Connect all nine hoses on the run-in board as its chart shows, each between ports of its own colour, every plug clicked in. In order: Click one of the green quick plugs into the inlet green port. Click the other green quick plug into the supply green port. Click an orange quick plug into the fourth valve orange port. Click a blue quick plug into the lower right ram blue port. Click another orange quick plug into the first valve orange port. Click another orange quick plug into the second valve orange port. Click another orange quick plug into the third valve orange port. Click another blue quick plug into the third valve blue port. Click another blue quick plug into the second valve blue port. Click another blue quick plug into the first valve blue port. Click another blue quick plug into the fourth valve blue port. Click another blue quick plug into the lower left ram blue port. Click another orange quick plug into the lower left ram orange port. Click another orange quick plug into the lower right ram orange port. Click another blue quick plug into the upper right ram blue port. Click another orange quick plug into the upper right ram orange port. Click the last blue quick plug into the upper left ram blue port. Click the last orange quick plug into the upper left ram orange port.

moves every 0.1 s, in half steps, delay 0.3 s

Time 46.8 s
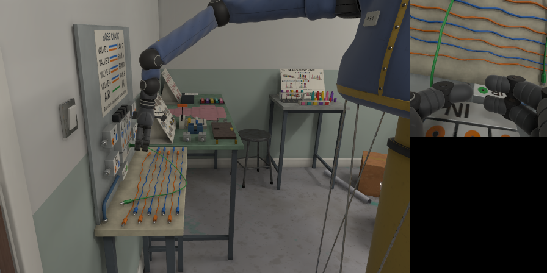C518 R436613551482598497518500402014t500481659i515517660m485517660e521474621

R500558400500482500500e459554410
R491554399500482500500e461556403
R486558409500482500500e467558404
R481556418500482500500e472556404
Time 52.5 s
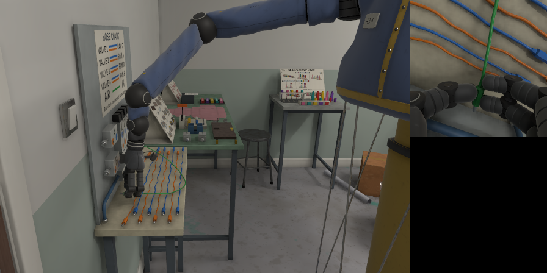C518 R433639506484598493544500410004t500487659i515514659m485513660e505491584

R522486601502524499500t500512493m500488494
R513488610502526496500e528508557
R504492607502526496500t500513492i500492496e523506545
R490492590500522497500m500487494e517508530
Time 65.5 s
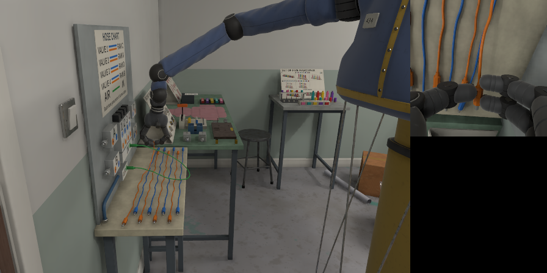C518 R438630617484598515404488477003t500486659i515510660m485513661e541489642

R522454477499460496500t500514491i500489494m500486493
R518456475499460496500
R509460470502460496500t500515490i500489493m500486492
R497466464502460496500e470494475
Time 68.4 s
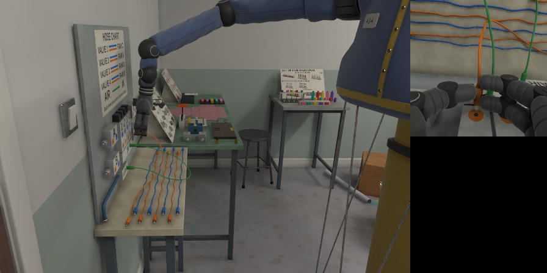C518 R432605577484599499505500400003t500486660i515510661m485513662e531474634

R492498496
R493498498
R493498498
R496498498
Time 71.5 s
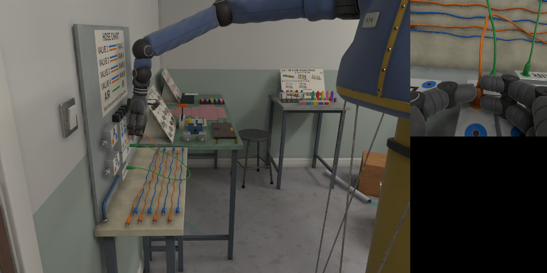C518 R426604577484599500505501400004t500486658i515511659m485513660e528473629

R503498497
R507488497m500499500
R512478498t500501500
R515478503500504500500
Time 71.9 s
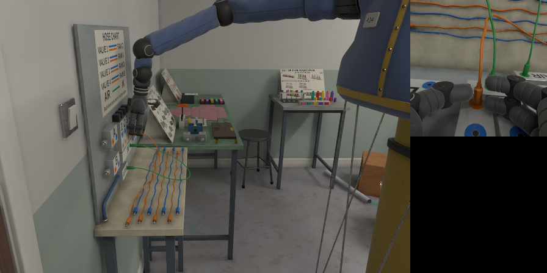C518 R426604577484599500505501400014t500481658i515517659m485518660e528473629

R517484509500510500500
R523490520500518500500
R531490532498524501500
R539494546497532500500
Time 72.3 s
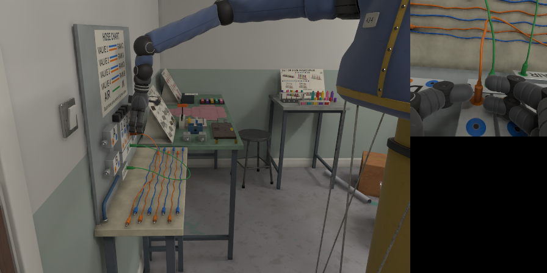C518 R428601577484599500504501400013t500481658i515517659m485517660e529472631

R545498556500538500500
R545510559500540500500
R543520557500540500500e518518516
R544532555500540500500
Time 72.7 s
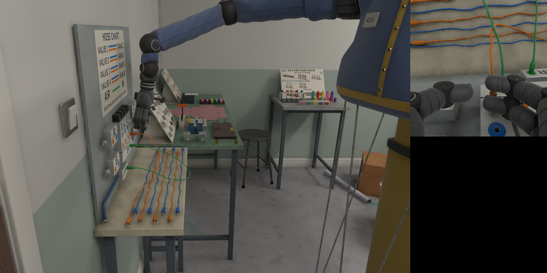C518 R433599584483599502487500401013t500482658i515517659m485517660e535472638

R541538552500540500500
R543546553500540500500
R543546553498540501500
R544546552498540501500
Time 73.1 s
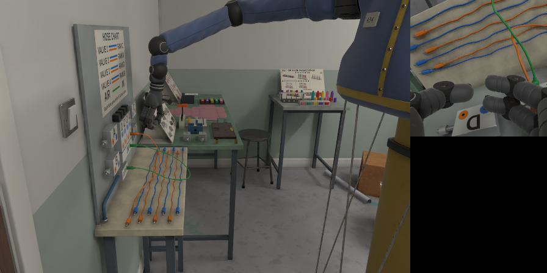C518 R442603597484599506459499409013t500482658i515517659m485517660e543474645

R543544550500540500500
R540544550501540502500
R540546550501538502500e500526497
R544546552500540500500e500524497
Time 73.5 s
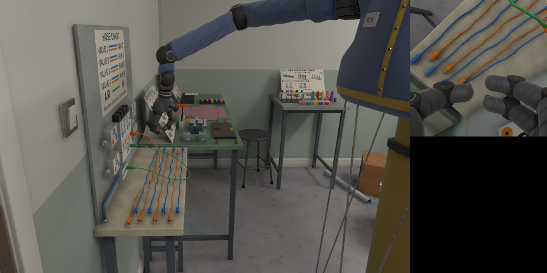C518 R450613608486599510434498425013t500482658i515517659m485517660e549478650

R541544552500540500500
R541544552501540502500
R543546550500540503500
R543546550500540503500
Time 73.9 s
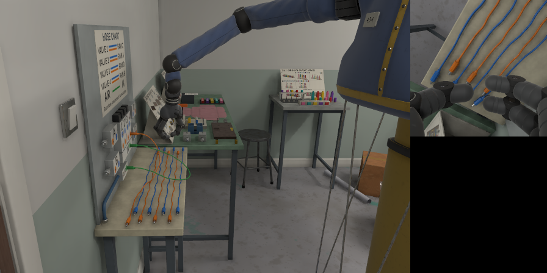C518 R458623620489599513415498447013t500482658i515517659m485517660e553481653

R539546548501538502500
R534542542500534500500
R530536535500528500500
R522526524501520502500
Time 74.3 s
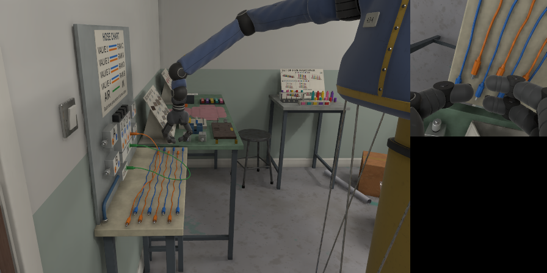C518 R467634632493598516403496478013t500482658i515517659m485517660e559485656

R514516512501514502500
R509506505
hold
hold
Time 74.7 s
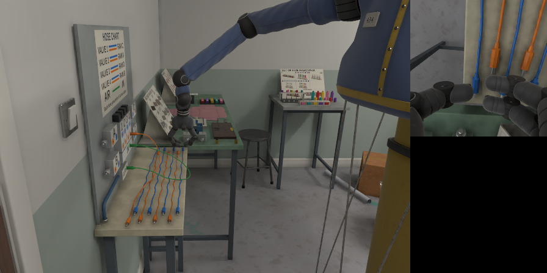C518 R472641639495598517400496496013t500482658i515517659m485517660e560488657

hold
R502502499
R501506502
R501508502500498500500
R503508503e467518475
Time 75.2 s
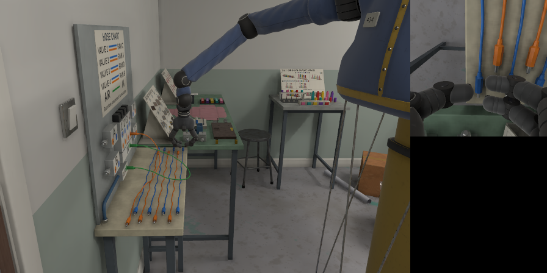C518 R473642640496598518400496498013t500482658i515517659m485517660e560488657

R501508502500498500500
R500508503500498500500
R503510503
R504510502
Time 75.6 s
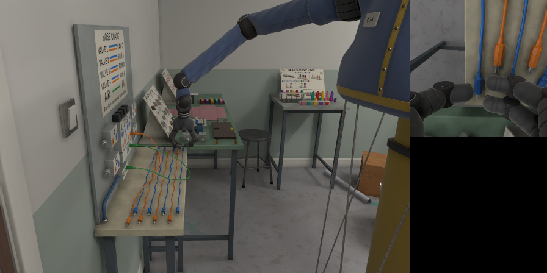C518 R473644641496598518400496497013t500482658i515517659m485517660e559488656

R504510499
R504512499
R504512499
R503496497i500500501
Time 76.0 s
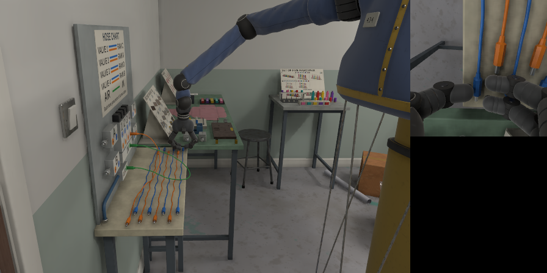C518 R472646641496598517400496496013t500482658i515517659m485517660e558489656

R503494500
hold
hold
hold
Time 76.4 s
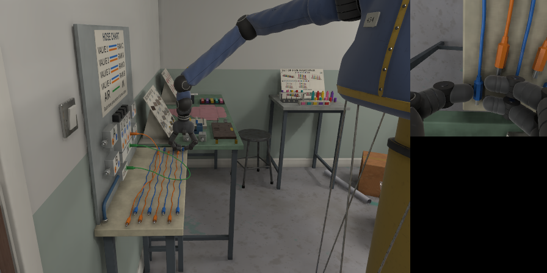C518 R472646641495598517400496496012t500482658i515517659m485517660e559489656

hold
hold
R505500496
R504500486
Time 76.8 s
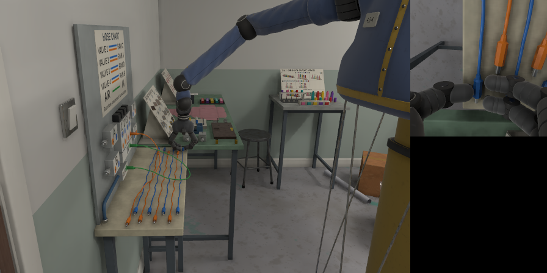C518 R472646642495598517400496496012t500482658i515517660m485517660e559489656

R505500478
R505506483
R505512493
R503510497
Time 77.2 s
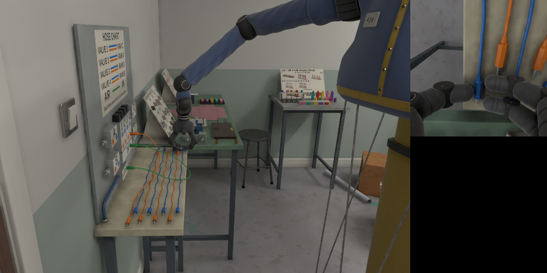C518 R472647641496598517400496496012t500482658i515517660m485517660e558489656

hold
Ri500502502
Rt500504500i500498502m500496500
Rt500505500i500497502
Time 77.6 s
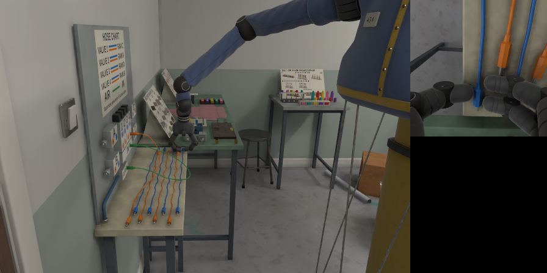C518 R472648639495598517400496496012t500482658i515516658m485517660e558490655

Rm500496500
Rt500499500i500497502m500500501
Ri500497502m500501500
Ri500497502
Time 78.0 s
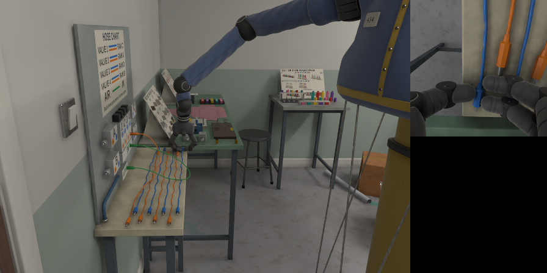C518 R472648639495598517400496496006t500485658i515514658m485514660e558490655

Ri500497501
Ri500497501
Ri500497501
Rt500503499i500500501m500497499
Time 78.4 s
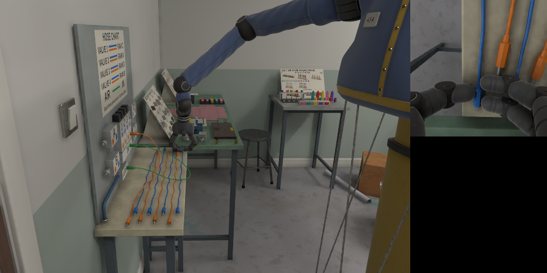C518 R472648639495598517400496496006t500483658i515510659m485515660e558490655

R506502498t500504499
R506492498
R504480499i500499500
R504472499t500503499m500498499
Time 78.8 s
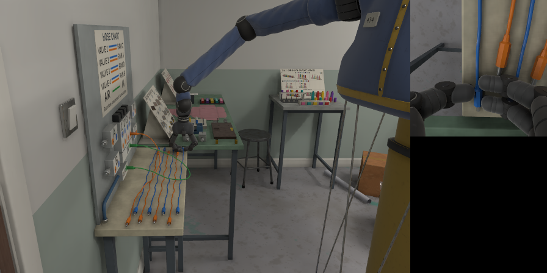C518 R472648639495598517400496496005t500484658i515509658m485514660e558490655

R504470499i500497499m500497499
R503470497t500504498
R503470497i500496498m500496498
R503480497t500505498
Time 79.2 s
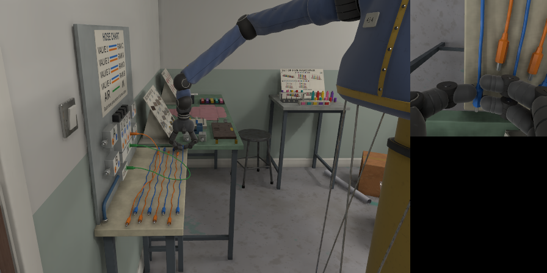C518 R473644639495598517400496496004t500486658i515511660m485513660e559489656

Rt500505497i500495498m500495498
Rt500506497
Ri500494497m500494497
Rt500507496
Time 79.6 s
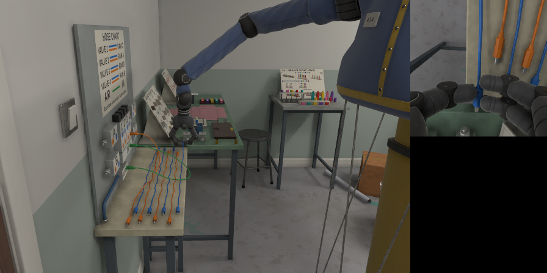C518 R473639639495598517400496496003t500486658i515510660m485513660e561487658

R502496496500496500500i500494497m500493497
R498494491500492500500t500508496i500493497
R490488485500484500500t500509495i500493496
R484484477500474500500i500493496m500492496e466504476
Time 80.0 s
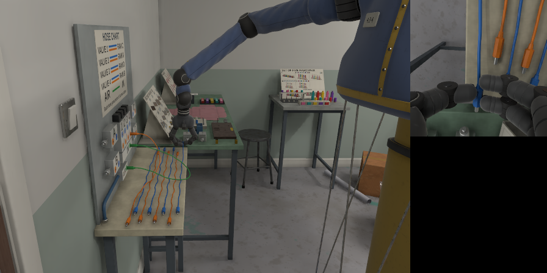C518 R473639639496598517400496496003t500486658i515510660m485513660e561487658

R476480470499468498500e464502475
R474478467499464498500t500510494i500492495m500491495
R474478464500460497500i500491495
R473478463499460498500t500511493m500490495
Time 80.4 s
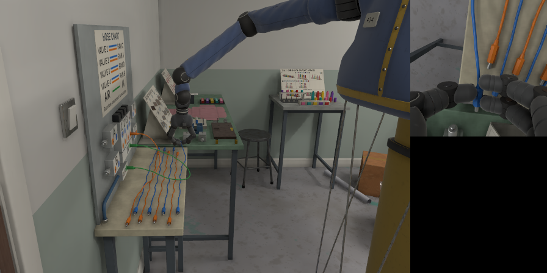C518 R470637635493598516402496481002t500486659i515509660m485513660e560486657

R473478463499460498500t500512493
R474478464500460500500i500490495
R473478463500460500500t500513492m500489494
R473478463500462500500i500489494m500488494
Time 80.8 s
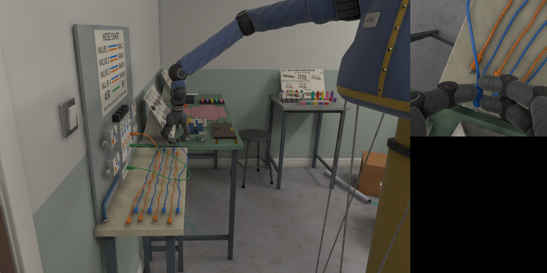C518 R463632628490599513411497454002t500486659i515509660m485513660e557484655

R472478466500462497500
R472478466500460497500t500514491e458502467
R471478464500460500500t500515491i500488493m500487493e458500467
R471478464500460500500
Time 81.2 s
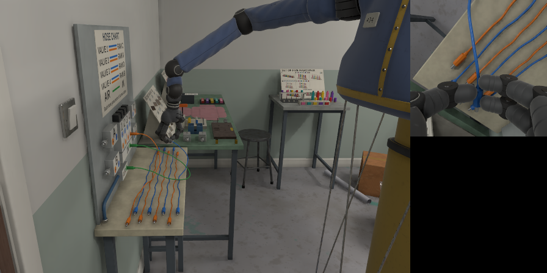C518 R456627620487599510431498428002t500486659i515509660m485513661e553482653

R474476464500462497500
R473478463500462497500t500516489i500487492m500486492
R471478464500460500500
R471478467500460500500
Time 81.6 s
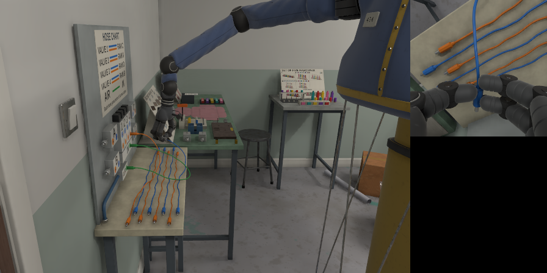C518 R449623613486599506455499411002t500487659i515509660m485513661e548480650

R472478466500460500500t500517488i500486491m500484491
R473478463502462499500e452504456
R471478467502466499500e450502453
R469482471502470499500e451504452
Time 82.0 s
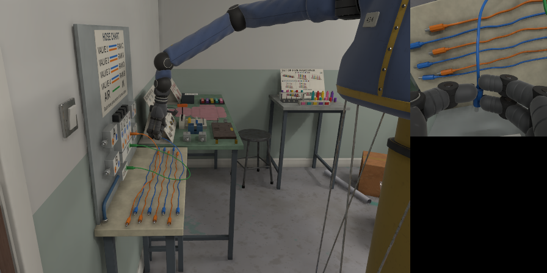C518 R443619607485599502479499402002t500487659i515509660m485513661e545479647

R469488481500480500500t500518488
R472492487500488500500t500515491i500488493m500487493
R479496493t500513492i500489494m500488494
R488498497
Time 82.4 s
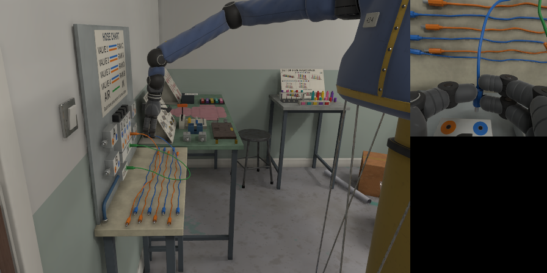C518 R435615600486599500504500400001t500487659i515509660m485513661e539476641

R496498498
R500498497
hold
hold
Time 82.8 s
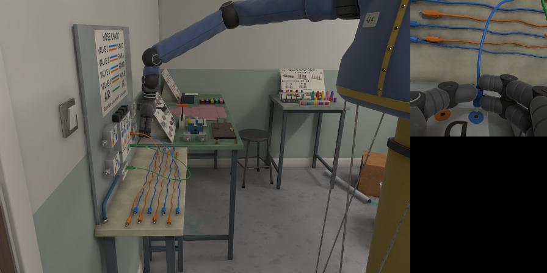C518 R431614600486599499506500400001t500487659i515509660m485513661e536476639

hold
R500500497
R496500498500502497500
R492498496
R492498496500502497500
R493500498
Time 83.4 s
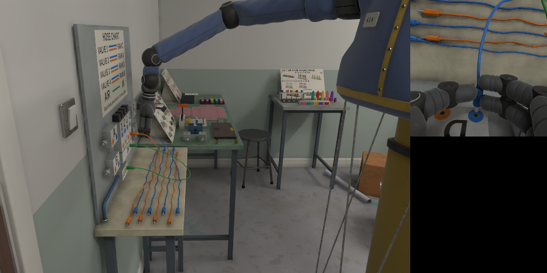C518 R431614599486599499506500400001t500487659i515509660m485513661e535476638

R493500498
R493498498
R495498497
R496498498t500514491i500488493m500487493
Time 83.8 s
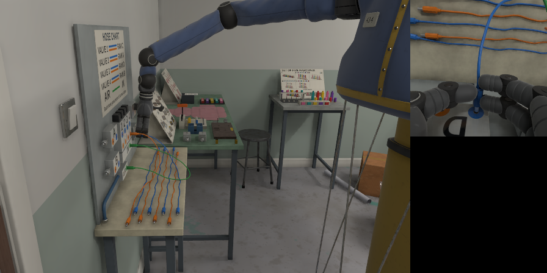C518 R428615599488599499505500400001t500487659i515509660m485513661e533477635

Rt500516489i500487492m500486492
Rt500518488i500485491m500484491
hold
hold
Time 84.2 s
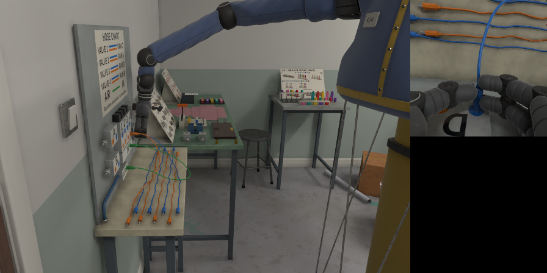C518 R427615599488599499505500400001t500487659i515509661m485513661e532477635

R496498498
R493496498
R489496496
R485496497
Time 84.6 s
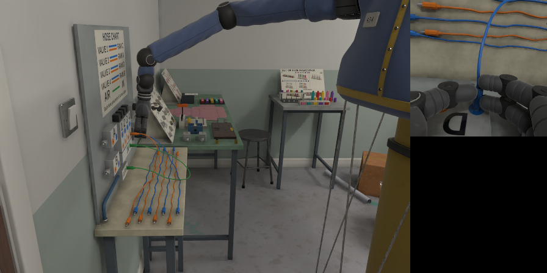C518 R427615599488599499505500400001t500487659i515509661m485513661e532477634

R482496497
R482496497
hold
hold
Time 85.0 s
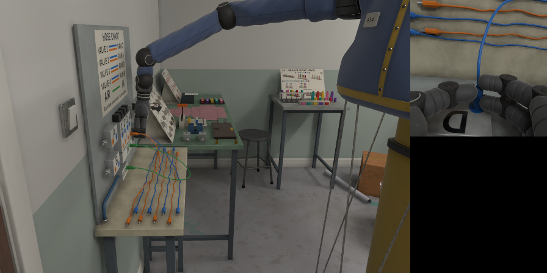C518 R426614599488599500505500400001t500487659i515508661m485513661e531477633

R503498497
hold
hold
hold
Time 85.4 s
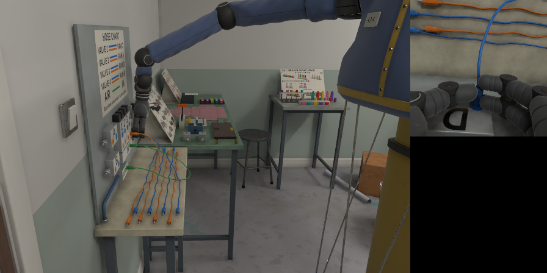C518 R425615599488599500505500400001t500487659i515509661m485513661e530477632

hold
hold
R505496496
R507496497t500518487m500484490
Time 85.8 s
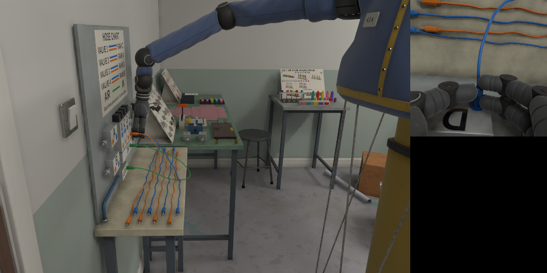C518 R425615599488599500505500400001t500487659i515509661m485512661e531477633

Rt500513491i500490494m500488493
Rt500503496i500500497m500498496
Rt500495499i500508499m500504498
Rt500494500i500509500m500505499
Rt500495500i500508500m500505500
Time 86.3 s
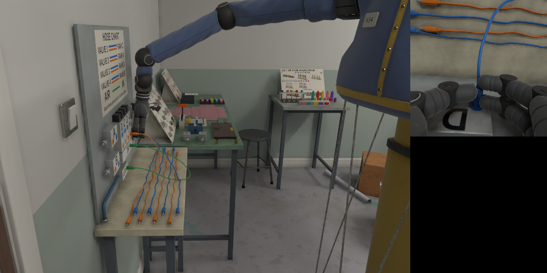C518 R425614599488599500505500400001t500487660i515509661m485512661e531477634

R504500499i500504501
Rt500500499i500501500m500501500
R504498499t500501500
R507488499i500499500
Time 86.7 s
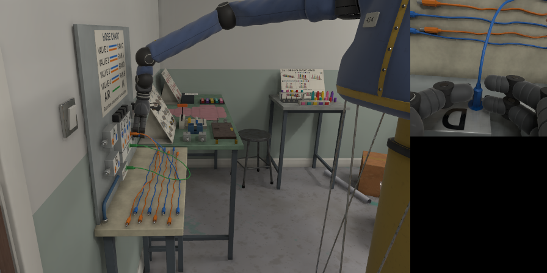C518 R426614599487599499505500400013t500481659i515517660m485517660e532477634

R510476497
R514472492500496500500
R516470485500490500500
R521460468500484500500
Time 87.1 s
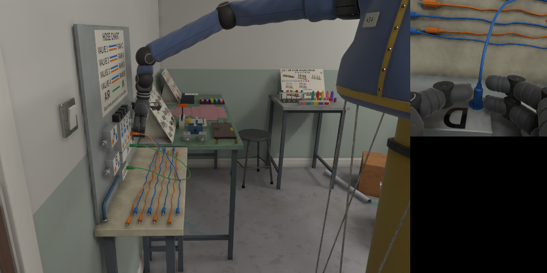C518 R426613599487599500505500400013t500482659i515517660m485517660e532477634

R527450453500478500500
R534452434500470500500
R536462417500466500500e480490478
R536478402499464498500
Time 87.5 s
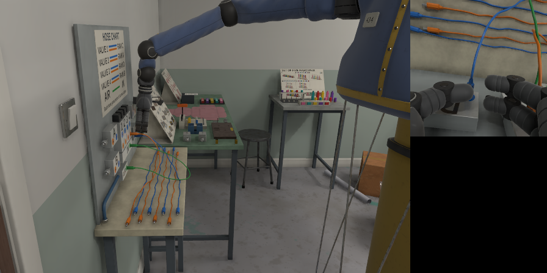C518 R430604593487599498516500401013t500482659i515517660m485517660e535472638

R536492392499464498500
R536508389499464498500
R538516390500464500500e460516453
R539526395498466501500e458516451
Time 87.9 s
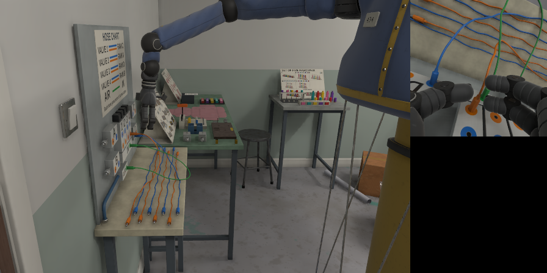C518 R436598577487599495537500407013t500482659i515517660m485517660e534469637

R540532396498466501500
R542542399499464498500
R541544398497464500500
R540546399498464501500
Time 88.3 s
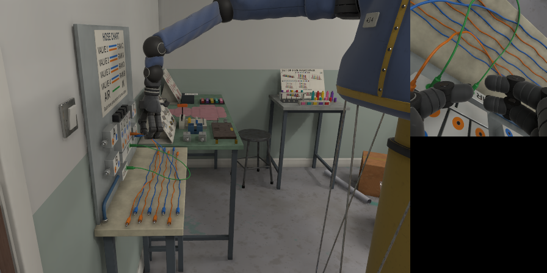C518 R443603555488599492560501420013t500482659i515517660m485517660e528469630

R540546399498464501500e461536439
R541546398497464500500e459532433
R541546398497466500500e463532435
R540546399498466501500
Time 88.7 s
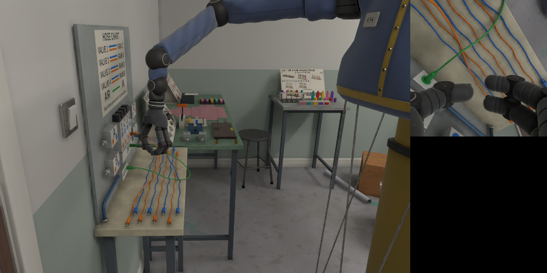C518 R451612533490599489579501438013t500482659i515517660m485517660e521474621

R540544399498464501500
R541544401498464501500
R541546401498464501500e470538424
R538548400497464500500e471538418
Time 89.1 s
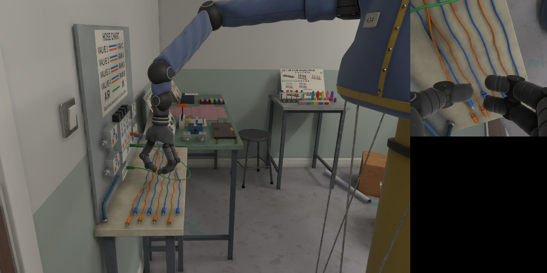C518 R460623510494599486593500464013t500482659i515517660m485517660e511480603

R536550404497466500500
R534550414498470501500
R529544428498474501500
R521534450498480501500
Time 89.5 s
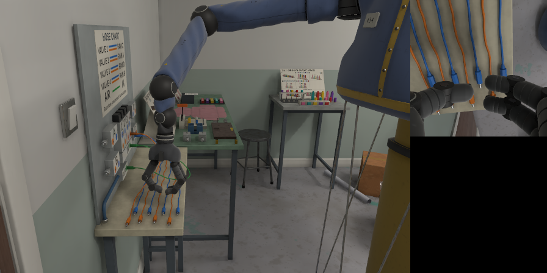C518 R468634489498599483599500489013t500482659i515517660m485517660e505486587

R515524470500488500500
R507512487500494500500
hold
hold
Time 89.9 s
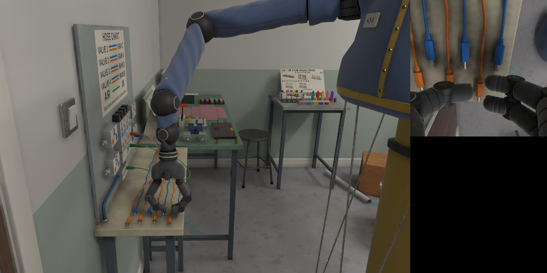C518 R472641478501599483600500504013t500482659i515517660m485517660e502492576

R504500499
hold
R503504497
R503508497500502500500
R503510497
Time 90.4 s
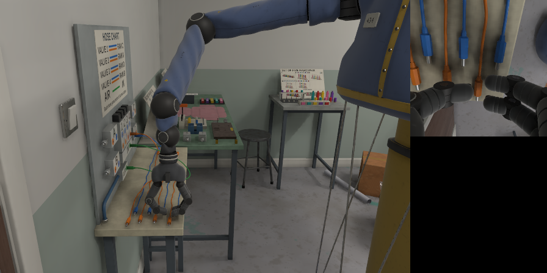C518 R472642477501599483600500505013t500482659i515517660m485517660e502492575

R502510496500502500500
R502510496
R503510495500502500500
R502510496
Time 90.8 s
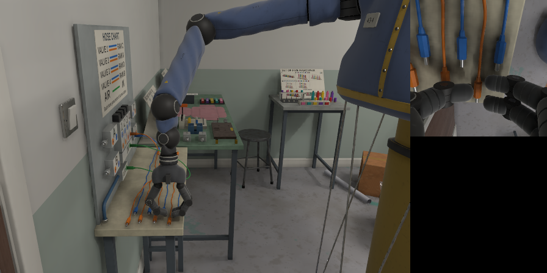C518 R472643477501598483600500504013t500482659i515517660m485517660e503493575

R503512497e502514493
R504512499
R503512497
R503498500t500499500
